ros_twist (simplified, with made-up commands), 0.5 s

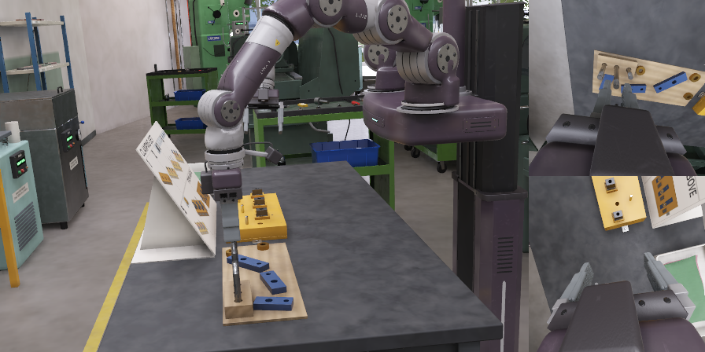R 411 -336 203, 7 48 -87, 100 -3 6, 94. L 494 447 149, -1 -1 -100, 4 -100 1, 22. Base. Camera 445 1486 506, -2 -97 -24, -100 3 -6

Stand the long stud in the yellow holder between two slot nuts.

right_twist: {linear: {x: 0.000, y: -0.001, z: 0.000}, angular: {x: 0.00, y: 0.00, z: 0.00}}
right_gripper: {position: 0.094}
left_twist: {linear: {x: -0.001, y: -0.003, z: -0.009}, angular: {x: 0.00, y: 0.00, z: 0.00}}
left_gripper: {position: 0.022}
cmd_vel: {linear: {x: 0.000, y: 0.000}, angular: {z: 0.000}}
